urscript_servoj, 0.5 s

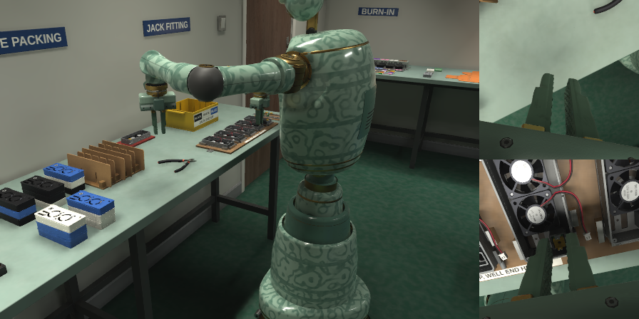R joints 82 62 -97 122 -136 91 39, 391 -272 44, 1 -1 -100, -6 -100 1, 16. L joints 110 75 -99 107 -123 110 -50, 442 410 193, 1 0 -100, -72 -70 -1, 13. Torso joints 301. Base. Camera -357 1397 607, 42 -82 -38, -89 -46 0
servoj([1.4332, 1.0885, -1.6866, 2.1336, -2.3724, 1.5930, 0.6792]) # right
rq_move(218) # right
servoj([1.9154, 1.3166, -1.7295, 1.8729, -2.1412, 1.9202, -0.8663]) # left
rq_move(224) # left
set_torso([0.301])
set_base([0.000, 0.000, 0.0000])

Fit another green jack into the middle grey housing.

servoj([1.4684, 1.1182, -1.6853, 2.1429, -2.3447, 1.6093, 0.5836]) # right
set_base([0.000, 0.000, -0.0004])
